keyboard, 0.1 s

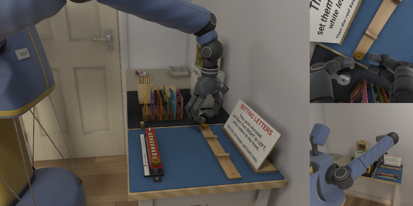R 194 427 802, 0 100 0, -83 0 -55, 33, tips 0 -29 159, 15 27 160, -15 28 160. Base. Camera 481, 0 41 91, 100 0 0

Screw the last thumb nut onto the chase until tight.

> d2 f5 w3 q2 x1
